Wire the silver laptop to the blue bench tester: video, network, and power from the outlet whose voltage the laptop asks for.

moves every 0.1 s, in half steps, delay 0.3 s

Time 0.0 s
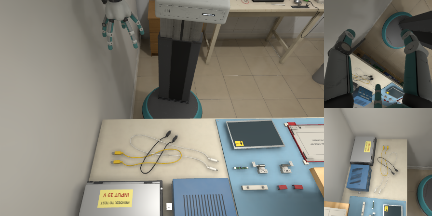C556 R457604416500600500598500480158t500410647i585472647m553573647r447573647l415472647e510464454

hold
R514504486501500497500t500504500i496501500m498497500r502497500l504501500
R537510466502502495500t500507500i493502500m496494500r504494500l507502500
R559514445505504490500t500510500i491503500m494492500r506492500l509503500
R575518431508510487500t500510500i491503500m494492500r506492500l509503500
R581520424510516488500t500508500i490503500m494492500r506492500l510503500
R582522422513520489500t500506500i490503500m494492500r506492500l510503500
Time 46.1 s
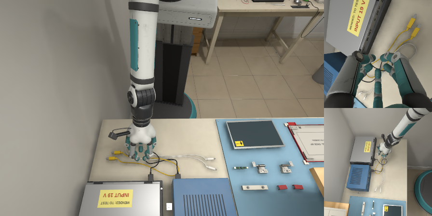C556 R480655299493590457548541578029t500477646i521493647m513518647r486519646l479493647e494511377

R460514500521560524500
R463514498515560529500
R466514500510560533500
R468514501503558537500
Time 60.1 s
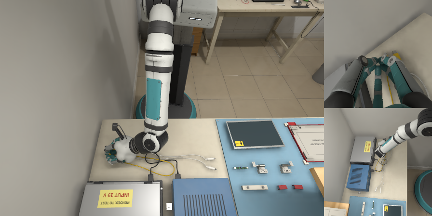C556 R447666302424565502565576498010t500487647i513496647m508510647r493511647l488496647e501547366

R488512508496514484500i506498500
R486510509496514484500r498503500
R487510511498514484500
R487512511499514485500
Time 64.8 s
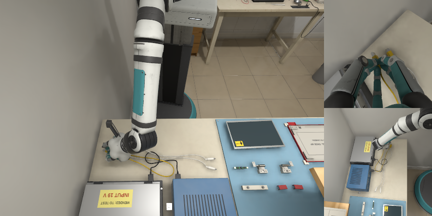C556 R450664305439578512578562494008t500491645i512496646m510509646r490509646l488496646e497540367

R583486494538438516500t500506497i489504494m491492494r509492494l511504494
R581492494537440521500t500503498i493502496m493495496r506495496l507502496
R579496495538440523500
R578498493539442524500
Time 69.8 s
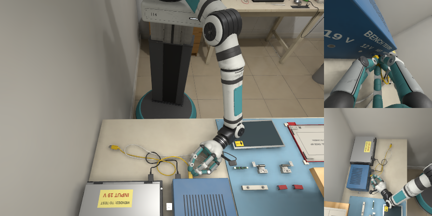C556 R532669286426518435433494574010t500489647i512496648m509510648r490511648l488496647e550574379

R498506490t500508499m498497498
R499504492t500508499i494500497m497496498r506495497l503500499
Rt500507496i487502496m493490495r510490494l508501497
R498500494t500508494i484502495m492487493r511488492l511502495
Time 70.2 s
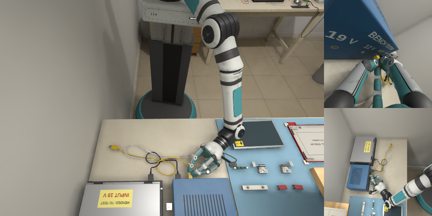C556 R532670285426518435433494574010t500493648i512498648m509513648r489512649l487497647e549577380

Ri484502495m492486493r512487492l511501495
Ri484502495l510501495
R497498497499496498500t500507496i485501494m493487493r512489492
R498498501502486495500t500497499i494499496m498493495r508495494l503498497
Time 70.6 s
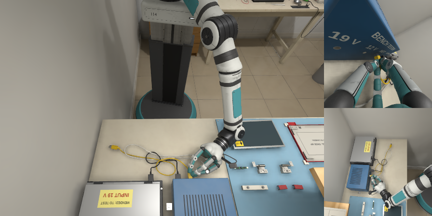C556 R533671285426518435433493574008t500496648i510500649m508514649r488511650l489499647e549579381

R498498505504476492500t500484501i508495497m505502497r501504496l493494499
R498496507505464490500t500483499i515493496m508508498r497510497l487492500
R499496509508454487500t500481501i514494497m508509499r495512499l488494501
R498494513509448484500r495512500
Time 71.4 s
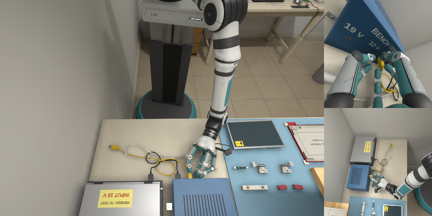C556 R534670286460529413409499541034t500475647i523492647m515521646r486519645l476492647e545558374

R472504504505466490500
R472506499504480494500r497508504
R475504494t500502500i499500500r495511505l501501500
R481502494t500505500i495502500m498497501r498507505l505502500
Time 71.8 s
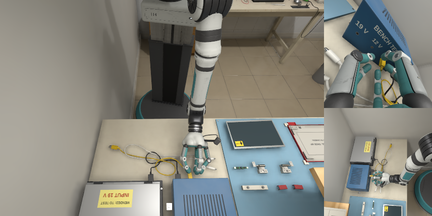C556 R532670287495536407401508508034t500474647i525492647m516522646r485518644l475492647e531548369

R487502492t500505500m498497500r500506505
Rt500506500i495502500m497496500r500507506l505502500
R492498495t500505500i494502500m497495500r500508507l505502500
Rt500506500i495502500m497496500r500508507l505502500
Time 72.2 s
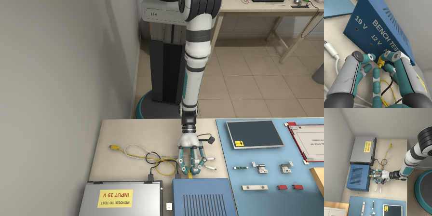C556 R530671287502538407400509502026t500477647i522493647m515521647r488509641l478493647e524548368

Rt500506500i494502500m500500499r501507506l506502500
Rt500506500i494502499m501501499r502506505l506502499
Rt500506500i499500499r500509505l507503499
Rt500506500r499510504l508503499
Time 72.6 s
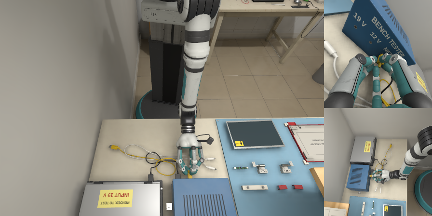C556 R529671287501538408400509502016t500484647i517495647m512517647r490505642l483494648e524548367

Rt500506499l508503498
Rt500501499l510504499
Rl511504500
Rl511505498
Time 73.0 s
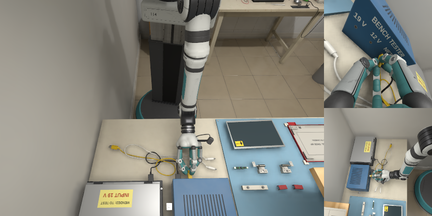C556 R529671287501538408400509502012t500491647i517495647m513518646r490506643l486494649e524548367

Rl512505496
Rt500505498i493502497m497496498r502503502l514506493
Rt500510494i485504492m492489493r507497497l521509487
Rt500515491i479506487m488483489r511491492l529511480
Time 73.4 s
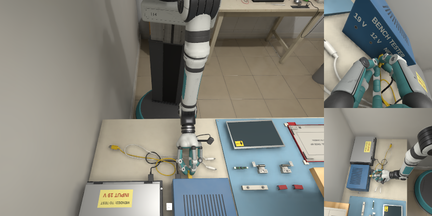C556 R529671287501538408400509502013t500491647i517495647m513518646r490507643l490495652e524548367

Rt500514491i479506487l530511480
Rt500512492i481506488m493487492r510492493l527510482
Rt500513492i481506487m493486492r511492492l528511481
Ri480506487m493486491r511491492l529511481
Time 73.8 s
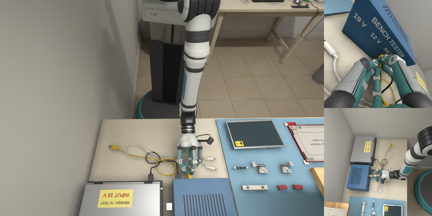C556 R529671287501538408400509502007t500493645i514496646m508515644r491506642l491496651e524548367

hold
Rt500514491i479507486m492484490r512490491l531511479
R499496496t500515489i477507484m491483488r513488489l533512476
R499494498t500516489i476507483m490482488r514487488l534512475
R502494499t500517489i475507482m490481487r515486487l535513474
R504492499t500517488i474508481m489480485r515485486l536513472
R502492495t500517487i474508480m489479484r516484484l538513471
R501494491t500518487i473507479m489477483r517483483l540513470
R502494487t500518486m488477482r517482482l541513469
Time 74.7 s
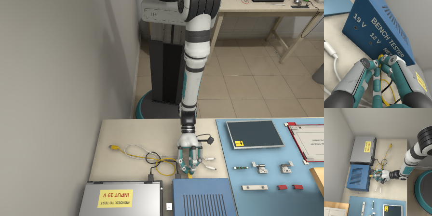C556 R529671287501538408400509503006t500495645i513497646m507516644r491507643l491497651e524548367

R501494485t500519486i472508478m488476482r518481482l542514468
R501494480t500519485i471508476m487475480r519481480l543514465
R501494478t500520485r519480480l544514464
R501494474t500520484i470509475m487474478r520479478l545515462
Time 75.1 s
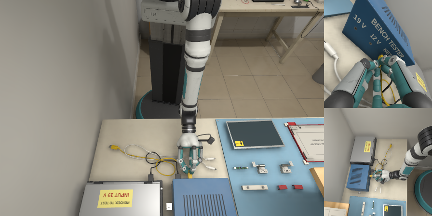C556 R529671287501538408400509503006t500496644i512497645m506516644r490507643l491497651e525548368

R501494472t500521483i469509474m486473477r520479477l546515461
R499494473i469509473m487472477r521478476l547515460
R499494473
R498494471
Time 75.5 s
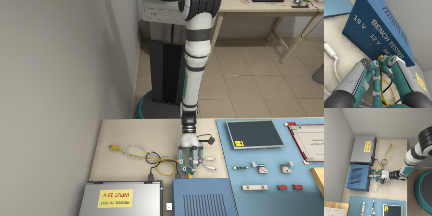C556 R530671286501538408400509503006t500496644i512497645m505516644r490507643l491497652e525548368

hold
hold
R498494490
R498494505
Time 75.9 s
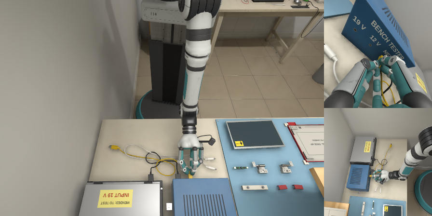C556 R530670286501539408400509503006t500496644i512497645m505516644r490507643l491497652e525548368

R498494507
R498494507i469509474r520478477l546515461
Rt500512489i478506483m492479485r515485485l534511473
R497496503t500494499i497500496m502492497r504500498l508503490
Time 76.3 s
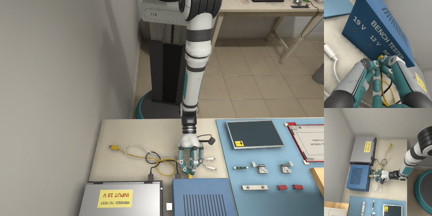C556 R530670286501538408400509503005t500496644i511498644m504516644r490507643l491497651e525547368

R499496503t500481502i511495502m509507504r496511503l485495497
R499496503t500481503i513494503m511509505r494514504l483495498
R497494503m512509505r494516504l487497498
R495496504m511507504r495516504
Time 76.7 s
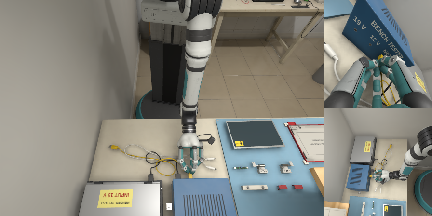C556 R530670287501538407400509503006t500493643i512497644m504513642r490507643l491496650e525547367

R495498508m505503502r496516504
R494496513i501500500m500499500r497517504
R494494519m498498499r497517504
R494494525r498517504
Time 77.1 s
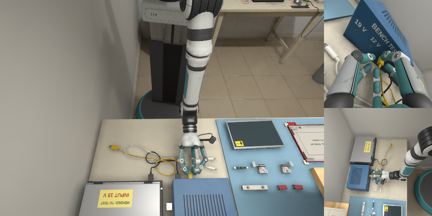C556 R531669287502537407400509502031t500475646i523492647m517522647r486513644l477492647e525547368

R499486528r499510502
R505484532r500504501
R508480540r501497500
R506472547t500498500i502499500m501502500r501493499l498499500
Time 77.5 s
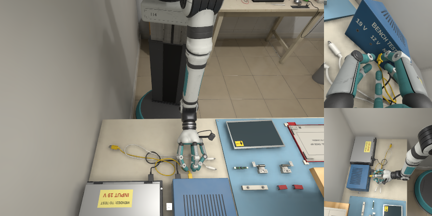C556 R530668291501538407400509502040t500475646i524492647m515520647r483529648l476492647e525545368

R493452545507508502500r501492498
R472436540516518503500r501494498
R442436529528534501500l499500500
R418450519537550495500
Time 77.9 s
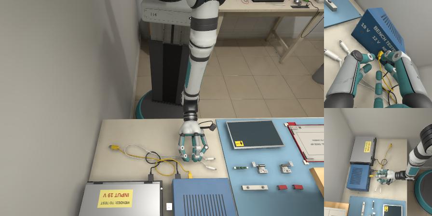C556 R531663299500538408400509503039t500474646i525492647m516521647r483527648l476492647e528540369

R409466514537558485500
R410478511532562478500
R412488510525564474500
R414496510517566471500
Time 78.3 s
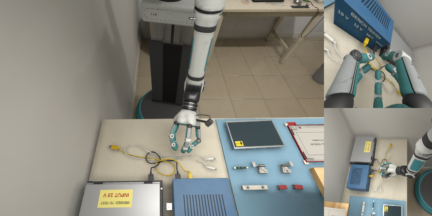C556 R517652305477557421406507532038t500473647i526491647m516522647r484522646l474492647e527519374

R412504510511568471500
R412506508505568477500
R410508511501570485500
R409512512499572492500
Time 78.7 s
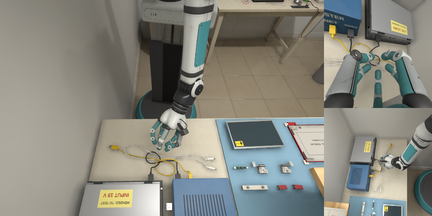C556 R498651307459575447433515573038t500473647i526491647m516522647r484522646l474492647e520509377

R410520511499572496500
R413528512499572498500
R413538512503572497500
R415548511504568494500
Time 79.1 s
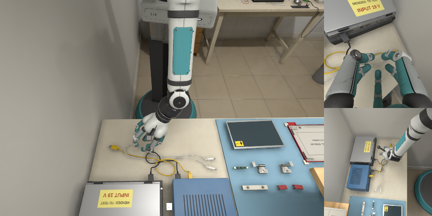C556 R479654310447580472480520596038t500473647i526491647m516522647r484522646l474492647e512512375

R432550512502552493500
R454546508501534496500
R477526506499516498500
hold
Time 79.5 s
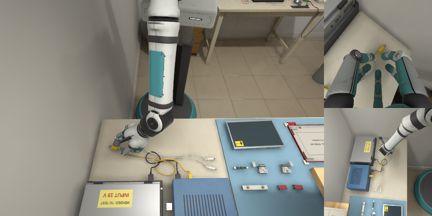C556 R460663312443582503530518594038t500473647i526491647m516522647r484522646l474492647e502526370

hold
hold
R478506504
R458516507501500502500
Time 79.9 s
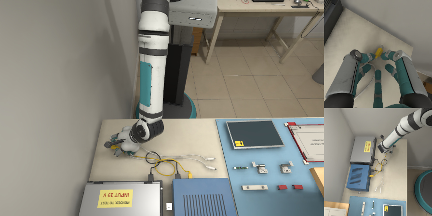C556 R456668313445583509541517590038t500473647i526491647m516522647r484522646l474492647e498534368

R448520510501502502500
R454518508
R472522506
R492526503
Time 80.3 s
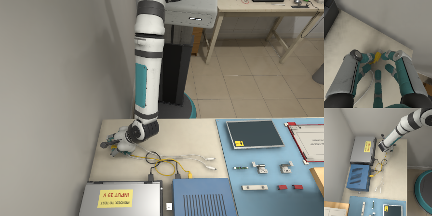C556 R451671314444582510541517590038t500473647i526491647m516522647r484522646l474492647e496536368

R503522501499500503500
R507518502
R509512501
R509508501r498500501
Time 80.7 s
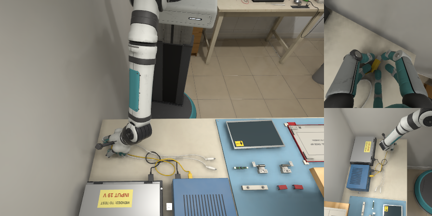C556 R446676314444582510541517590038t500473647i526491647m516522647r484522646l474492647e492541368

Rr496500502
Rr494501502l494502502
Rt500502500i498501500m499499500r495500502l496502502
R501504502t500505500i495502500m497496500r498497502l500503502
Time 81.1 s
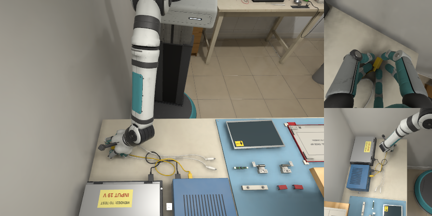C556 R447678314443582509541518589036t500473647i526491647m516522647r489520645l479491645e493544368

Rt500508500i492503500m495493500r500494502l504504502
Rt500510500i490503500m493491500r502492501l506504501
R499504504t500511500i489504500m493490500r503491501l508505501
Rt500505500i499501500m496495500r500498501l498501501
Rt500505500m496495499r498501500
